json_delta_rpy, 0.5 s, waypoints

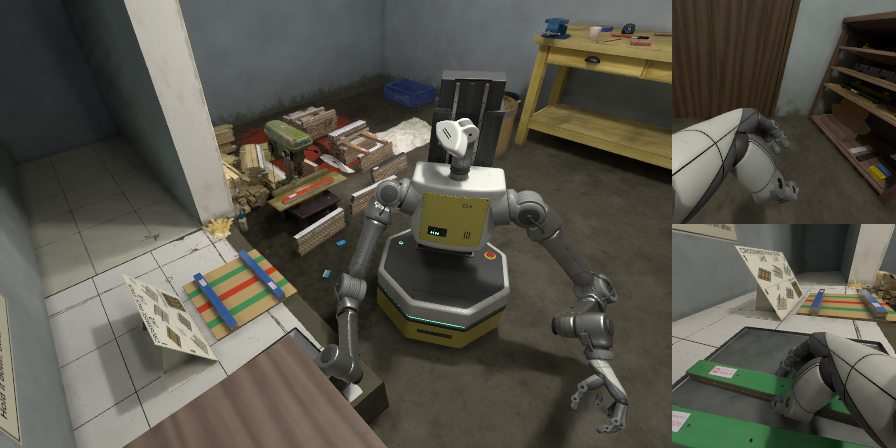R 723 -450 28, 52 -31 -80, -50 -87 1, 26, tips 15 29 134, 26 71 136, 7 72 135, -11 43 69. L 636 387 157, 58 -46 -67, -62 -79 0, 50, tips 13 -17 134, 25 -84 135, 7 -84 136, -11 -44 71. Base. Camera 1228 -62 1159, -75 -26 -61, -28 96 -5

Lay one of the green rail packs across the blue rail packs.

{"right": {"position": {"x": -18.4, "y": -18.6, "z": 60.2}, "rotation": {"roll": -1.3, "pitch": -2.1, "yaw": 0.0}, "grip": 0.11, "thumb": {"thumb_x": 3.8, "thumb_y": 36.4, "thumb_z": -14.7}, "index": {"index_x": -2.8, "index_y": -19.1, "index_z": -6.2}, "middle": {"middle_x": -0.8, "middle_y": -17.2, "middle_z": -7.6}, "ring": {"ring_x": 0.0, "ring_y": 1.1, "ring_z": -5.9}}, "left": {"position": {"x": 0.0, "y": 0.2, "z": -0.1}, "grip": 0.49, "thumb": {"thumb_x": 0.2, "thumb_y": -0.4, "thumb_z": -0.2}, "index": {"index_x": 0.0, "index_y": 0.0, "index_z": -0.2}, "middle": {"middle_x": -0.1, "middle_y": -0.4, "middle_z": -0.3}, "ring": {"ring_x": -0.2, "ring_y": -0.1, "ring_z": -0.8}}, "base": {"forward": 0.0, "left": 0.1, "turn_left": 0.0}}
